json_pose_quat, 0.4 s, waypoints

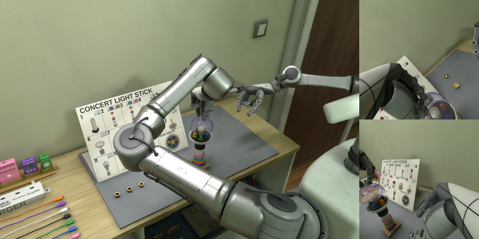R 591 -217 214, -20 68 -71, 96 28 0, 16, tips 15 28 134, 16 73 136, 7 47 80, -11 43 71. L 605 0 276, 5 -1 -100, -97 24 -5, 9, tips 16 -36 134, 26 -60 135, 7 -61 135, -11 -47 60. Base. Camera -137 686 986, 64 -50 -59, -60 -80 3
{"right": {"position": [0.591, -0.217, 0.214], "rotation": [0.306, -0.555, -0.738, -0.231], "gripper": 0.016, "thumb": [0.015, 0.028, 0.134], "index": [0.016, 0.073, 0.136], "middle": [0.007, 0.047, 0.080], "ring": [-0.011, 0.043, 0.071]}, "left": {"position": [0.605, 0.000, 0.276], "rotation": [0.018, -0.615, 0.788, -0.019], "gripper": 0.009, "thumb": [0.016, -0.036, 0.134], "index": [0.026, -0.060, 0.135], "middle": [0.007, -0.061, 0.135], "ring": [-0.011, -0.047, 0.060]}, "base": [0.000, 0.000, 0.000]}

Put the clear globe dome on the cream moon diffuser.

{"left": {"position": [0.605, -0.001, 0.251], "rotation": [0.017, -0.615, 0.788, -0.021], "gripper": 0.000, "thumb": [0.017, -0.052, 0.129], "index": [0.024, -0.052, 0.132], "middle": [0.007, -0.054, 0.132]}}
